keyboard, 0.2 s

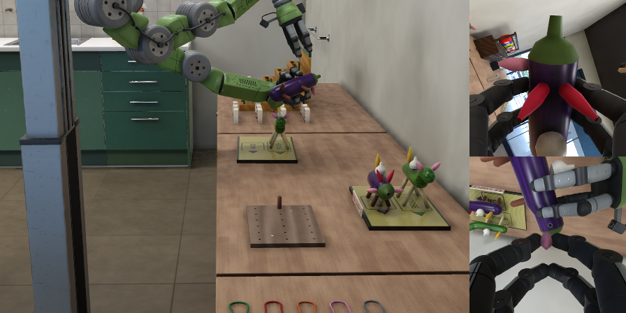R 209 254 2068, 40 90 -15, -8 20 98, 7, tips 19 -12 147, 18 11 147, -18 6 145, -18 -5 146. L 195 360 2041, 22 -28 -93, -38 -91 19, 39, tips 18 30 147, 18 -24 145, -18 -27 145, -18 32 147. Base. Camera 646, 0 27 96, 100 0 0

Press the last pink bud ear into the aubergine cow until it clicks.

R> d8 f16 x7 L> x15 index 0 1 -1 middle 0 0 -1 ring 0 0 -1
